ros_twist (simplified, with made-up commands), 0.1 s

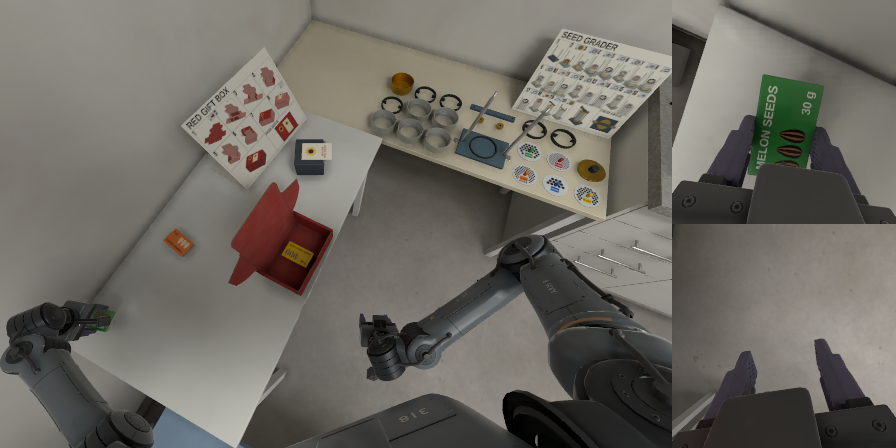R 184 -127 62, 36 -13 -93, -34 -94 0, 61. L 438 672 67, 13 23 -97, 88 -48 0, 57. Base. Camera 213 -17 877, 35 -11 -93, -30 -95 0

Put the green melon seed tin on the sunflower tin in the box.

right_twist: {linear: {x: 0.000, y: 0.000, z: 0.000}, angular: {x: 0.00, y: 0.00, z: 0.00}}
right_gripper: {position: 0.061}
left_twist: {linear: {x: -0.057, y: -0.214, z: 0.028}, angular: {x: 0.00, y: 0.00, z: -0.10}}
left_gripper: {position: 0.047}
cmd_vel: {linear: {x: 0.000, y: 0.000}, angular: {z: 0.00}}
